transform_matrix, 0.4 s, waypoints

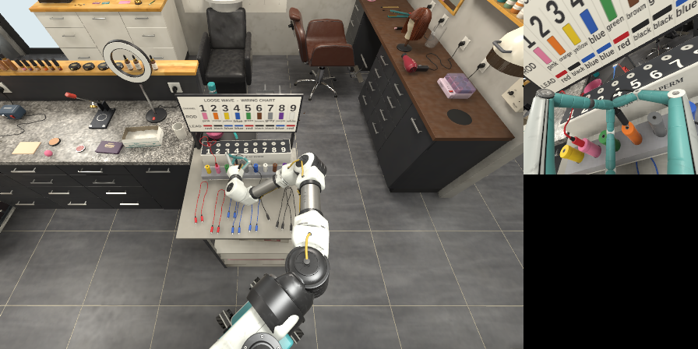R 694 -447 1045, 78 -55 -31, -51 -25 -82, 0, tips 0 0 167, 8 6 167, -7 4 166. Base. Head -42 57. Camera 27 -57 2043, 40 -35 -85, -66 -75 0
matrix: -0.376 -0.508 0.775 0.694 -0.796 -0.251 -0.551 -0.447 0.474 -0.824 -0.309 1.045; gripper: 0.000; thumb: 0.000 0.000 0.167; index: 0.008 0.006 0.167; middle: -0.007 0.004 0.166
base: 0.000 0.000 0.000
head: -0.725 1.003

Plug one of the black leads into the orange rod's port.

matrix: -0.376 -0.507 0.775 0.701 -0.796 -0.251 -0.551 -0.445 0.474 -0.824 -0.310 1.032; thumb: 0.000 0.006 0.163; index: 0.001 0.001 0.163; middle: -0.002 0.001 0.163
head: -0.723 1.003
